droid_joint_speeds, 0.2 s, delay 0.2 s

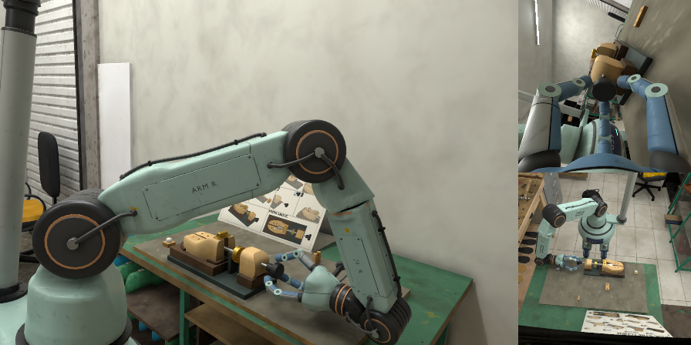R joints 40 57 95 53 108 25, 364 -89 81, -1 100 0, -19 0 -98, 44, tips 0 -30 147, 25 15 147, -26 15 147. Torso joints 283. Base. Camera -269 -555 465, 75 64 -20, 66 -75 5

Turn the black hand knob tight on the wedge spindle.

[0.00, 0.01, -0.02, 0.01, 0.01, -1.96, 0.69, 0.000, 0.000, 0.000, 0.000, 0.000, 0.000, 0.000, 0.000, 0.000, 0.000, 0.000, 0.000, 0.00]
